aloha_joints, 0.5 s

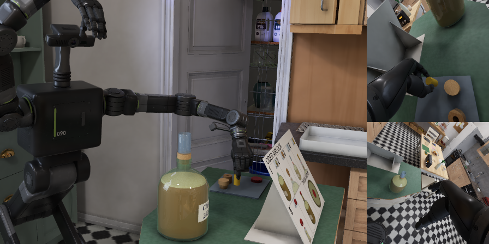R joints 154 17 -76 69 -77 115 -123, 364 -65 600, 0 0 -100, 100 0 0, 96, tips 15 -12 123, 21 106 124, 4 106 125, -13 107 122, -28 104 102. L joints 80 74 -77 77 110 -57 -42, 525 467 77, 0 1 -100, -80 60 0, 9, tips 15 -30 124, 15 -65 125, 6 -43 67, -9 -40 59, -21 -40 53. Torso joints 222. Base. Camera 1549 -791 627, -71 67 -21, 68 73 2
[1.400, 1.292, -1.340, 1.344, 1.914, -1.001, -0.737, 0.10, 0.015, -0.030, 0.124, 0.015, -0.065, 0.125, 0.006, -0.043, 0.067, -0.009, -0.040, 0.059, -0.021, -0.040, 0.053, 2.692, 0.297, -1.330, 1.197, -1.347, 2.009, -2.148, 1.00, 0.015, -0.012, 0.123, 0.021, 0.106, 0.124, 0.004, 0.106, 0.125, -0.013, 0.107, 0.122, -0.028, 0.104, 0.102, 0.222, 0.000, 0.000, 0.000]

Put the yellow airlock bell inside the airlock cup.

[1.418, 1.291, -1.332, 1.353, 1.899, -1.021, -0.710, 0.00, 0.015, -0.036, 0.122, 0.016, -0.059, 0.123, 0.007, -0.045, 0.064, -0.010, -0.043, 0.057, -0.021, -0.041, 0.052, 2.692, 0.297, -1.330, 1.197, -1.347, 2.009, -2.148, 1.00, 0.015, -0.012, 0.123, 0.021, 0.106, 0.124, 0.004, 0.106, 0.125, -0.013, 0.107, 0.122, -0.028, 0.104, 0.102, 0.222, 0.000, 0.000, 0.000]
